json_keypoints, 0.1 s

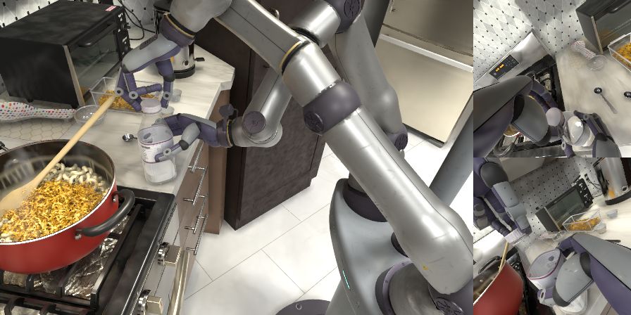R 591 -101 89, 82 46 -35, 49 -87 1, 61, tips 17 13 137, 26 91 138, 5 91 138, -15 90 134. L 592 -109 201, -3 4 -100, -99 -13 2, 35, tips 17 -24 137, 25 -75 138, 5 -77 138, -11 -30 86. Camera 432 522 579, -3 -77 -64, -100 0 6
{"right": {"points": [493.0, -155.6, 130.6, 571.1, -65.5, 88.3, 610.9, -135.7, 88.9], "thumb": [16.7, 13.5, 137.0], "index": [26.1, 90.7, 138.2], "middle": [5.5, 90.6, 138.1], "ring": [-15.3, 90.1, 133.7]}, "left": {"points": [595.0, -113.8, 320.4, 564.5, -112.2, 201.1, 619.4, -105.1, 200.0], "thumb": [16.6, -24.3, 136.9], "index": [24.6, -75.4, 137.5], "middle": [5.5, -77.0, 138.0], "ring": [-10.8, -29.6, 85.7]}}

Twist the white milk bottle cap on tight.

{"right": {"points": [493.1, -155.6, 130.6, 574.8, -71.9, 88.3, 607.2, -129.1, 88.8], "thumb": [16.7, 26.3, 136.0], "index": [27.1, 84.5, 138.2], "middle": [5.5, 85.7, 137.5], "ring": [-16.3, 87.9, 133.5]}, "left": {"points": [594.6, -113.2, 320.4, 571.8, -108.8, 201.0, 612.2, -108.6, 200.1], "thumb": [16.6, -31.3, 134.9], "index": [24.7, -70.3, 136.5], "middle": [5.5, -73.0, 136.0], "ring": [-10.9, -28.6, 80.7]}}
